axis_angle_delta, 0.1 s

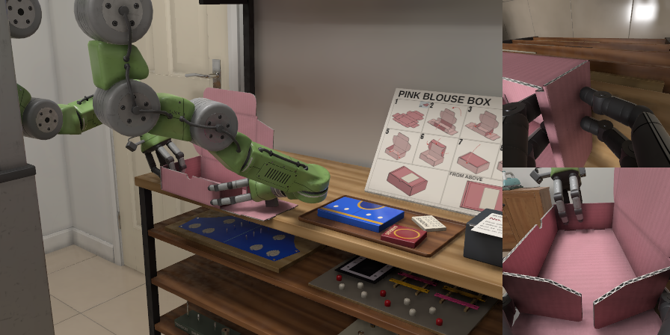R 492 -92 816, 0 97 -24, 100 0 0, 126, tips 18 -81 139, 18 82 140, -18 81 141, -18 -81 140. L 462 120 812, 14 -44 -89, 6 90 -44, 6, tips 18 0 142, 18 -22 144, -18 -22 144, -18 1 142. Base. Camera -516 -1045 1266, 72 64 -28, 66 -75 -1

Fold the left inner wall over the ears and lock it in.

right position: -0.1 0.2 -0.2; rotation: -0.85 -0.53 -0.03 0.6; thumb: 0.0 1.1 0.4; index: 0.0 -2.3 0.9; middle: 0.0 -2.8 0.8; ring: 0.0 3.9 0.9
left position: 0.0 -0.3 0.0; rotation: 1.00 0.02 0.00 2.1; gripper: 0.1; thumb: 0.0 -1.3 -0.9; index: 0.0 1.9 -0.7; middle: 0.0 2.6 -1.2; ring: 0.0 -2.5 -1.7
base: 0.0 0.0 0.0
